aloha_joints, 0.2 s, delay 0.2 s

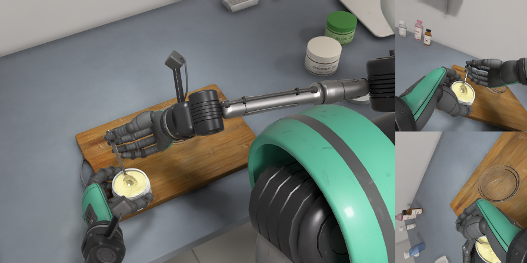R joints 60 -10 -80 71 14 -54 171, 502 311 860, 31 91 -26, 58 -40 -71, 0, tips 14 39 124, 20 52 125, 3 50 125, -13 47 121, -28 49 109. L joints -23 14 30 116 85 -45 -1, 412 317 813, 43 -75 -50, -89 -43 -12, 65, tips 15 -5 124, 21 -85 125, 4 -86 126, -12 -83 122, -27 -82 109. Torso joints 233. Camera -143 425 1570, 61 -27 -75, -45 -89 -3
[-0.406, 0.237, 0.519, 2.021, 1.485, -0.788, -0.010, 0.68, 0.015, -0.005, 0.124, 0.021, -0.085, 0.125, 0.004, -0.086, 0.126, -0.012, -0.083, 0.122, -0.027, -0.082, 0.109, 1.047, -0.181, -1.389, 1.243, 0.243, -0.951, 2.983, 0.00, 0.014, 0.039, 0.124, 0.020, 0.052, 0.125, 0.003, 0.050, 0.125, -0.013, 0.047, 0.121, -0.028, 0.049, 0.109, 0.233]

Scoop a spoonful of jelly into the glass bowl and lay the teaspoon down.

[-0.406, 0.237, 0.520, 2.022, 1.486, -0.788, -0.011, 0.53, 0.015, -0.015, 0.125, 0.021, -0.080, 0.125, 0.004, -0.085, 0.125, -0.012, -0.081, 0.122, -0.027, -0.082, 0.109, 1.047, -0.181, -1.389, 1.244, 0.243, -0.951, 2.984, 0.00, 0.015, 0.058, 0.116, 0.020, 0.040, 0.120, 0.004, 0.046, 0.123, -0.012, 0.045, 0.120, -0.028, 0.049, 0.109, 0.233]
